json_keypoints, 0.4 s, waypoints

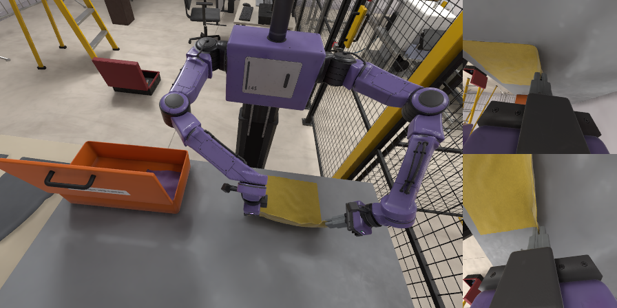R 534 2 942, -6 13 -99, 100 -1 -7, 2. L 536 276 940, -5 -54 -84, 99 -15 3, 2. Base. Camera 858 -63 1657, -62 -5 -78, -14 99 4
{"right": {"points": [541.8, -13.1, 1061.2, 523.2, 2.4, 943.2, 545.1, 2.3, 941.7]}, "left": {"points": [542.2, 340.4, 1041.5, 546.5, 274.5, 940.7, 524.9, 277.7, 940.0]}, "base": [0.0, 0.0, 0.000]}

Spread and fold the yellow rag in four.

{"right": {"points": [493.1, -11.7, 1071.7, 486.8, 1.6, 952.1, 507.1, 1.4, 952.8]}, "left": {"points": [496.9, 343.7, 1049.4, 508.4, 276.4, 950.2, 488.6, 278.4, 948.6]}, "base": [-0.2, 0.0, 0.000]}
